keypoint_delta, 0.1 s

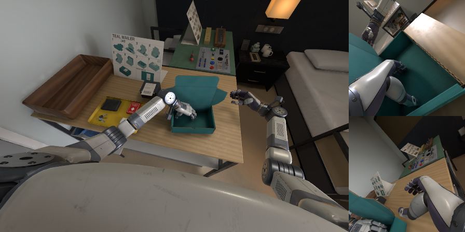R 348 529 472, -97 18 18, 18 0 98, 52, tips 15 14 124, 21 80 125, 4 80 126, -12 81 122, -28 83 109. L 66 648 402, 2 100 8, -100 1 10, 88, tips 15 5 125, 21 -99 125, 4 -99 125, -13 -99 122, -28 -99 105. Base. Head 11 57. Camera 1544, 0 84 54, 100 0 0

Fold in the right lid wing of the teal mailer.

R484487558513526457492525474t500496500i500504500m500504500r500504500l500503500 L495520502503499496494501496t499499500i500500500m502501502r500500500l500500500 B500500500
